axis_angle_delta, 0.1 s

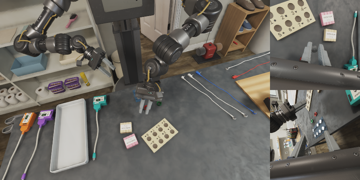R 441 -121 975, 60 64 -49, -8 -56 -83, 50. L 666 10 917, 37 -34 -86, -23 -93 27, 18. Camera 973 -19 1479, -61 1 -79, 14 99 -10

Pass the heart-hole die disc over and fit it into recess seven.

right position: -0.4 -0.8 0.5; rotation: 0.27 0.47 0.84 0.2
left position: 4.1 1.2 -0.2; rotation: 0.62 -0.33 -0.71 9.2; gripper: 1.6
